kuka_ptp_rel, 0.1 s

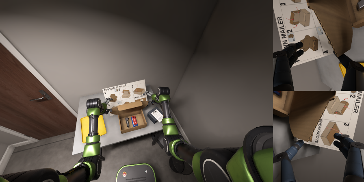R joints 3 17 90 9 -98 -42, 666 -164 197, 59 51 -62, 47 40 79, 81, tips 0 -50 145, 12 48 147, -12 49 147. L joints 2 7 103 6 -101 -23, 621 182 195, 71 -31 -63, -59 23 -77, 82, tips 0 50 145, 12 -49 147, -12 -49 147. Torso joints 817. Base. Camera 116 -8 940, 65 -6 -75, -10 -100 0

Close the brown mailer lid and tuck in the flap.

R: PTP_REL {A1 -0.18, A2 0.59, A3 -0.89, A4 -0.06, A5 0.06, A6 0.03}
R: GRIP(81.6)
L: PTP_REL {A1 -0.03, A2 0.06, A3 -0.10, A4 -0.02, A5 0.03, A6 0.02}
L: GRIP(82.1)
